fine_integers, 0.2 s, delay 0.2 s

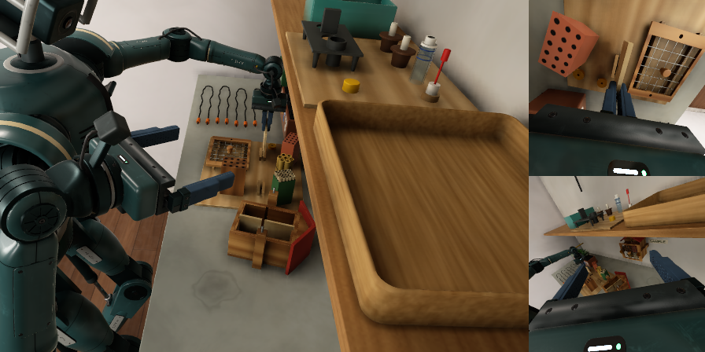R 341 -331 505, 78 62 -13, 61 -79 -7, 110. L 555 409 124, 0 0 -100, -99 12 0, 5. Base. Camera 352 -792 822, 14 79 -60, 99 -10 11
34089,-33144,50525,-19620,-6099,-16857,11000,55519,40950,12443,-20783,23533,-30,483,0,0,0

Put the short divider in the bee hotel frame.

34088,-33169,50514,-19618,-6096,-16856,11000,54603,32482,15798,-20407,23847,-49,0,-10,16,0
